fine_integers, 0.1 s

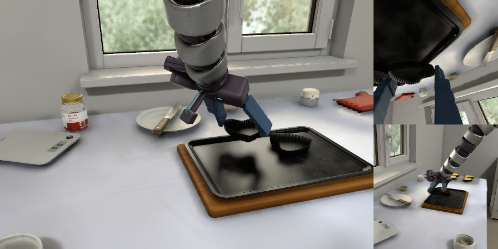R 637 217 84, 65 -17 -74, 36 93 10, 99. Camera -72 229 370, 91 11 -39, 12 -99 -1
63667,21679,8448,4845,23527,-531,9941

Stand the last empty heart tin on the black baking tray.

60686,22850,7372,5312,23569,-925,9358
